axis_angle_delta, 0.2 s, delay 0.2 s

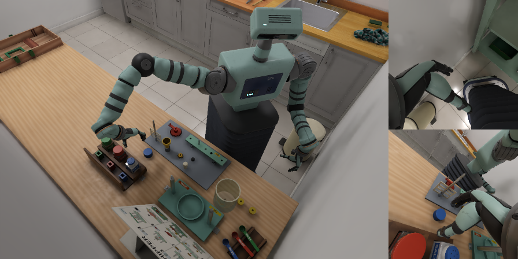R 130 -621 1006, -1 0 -100, -28 96 0, 68, tips 13 -1 104, 18 80 106, 4 80 105. L 308 153 755, -48 -43 -77, -70 -35 63, 81, tips 13 10 103, 18 -89 104, 3 -90 105. Base. Camera 813 -553 1896, -60 19 -78, 28 96 2

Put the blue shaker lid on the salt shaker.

right position: 0.0 1.4 -0.7; rotation: 0.00 0.00 1.00 17.4; gripper: 6.8; thumb: 0.0 0.0 0.0; index: 0.0 0.0 0.0; middle: 0.0 0.0 0.0
left rotation: -0.98 0.19 0.04 0.1; thumb: 0.0 0.0 0.0; index: 0.0 0.0 0.0; middle: 0.0 0.0 0.0
base: 0.0 0.0 0.0
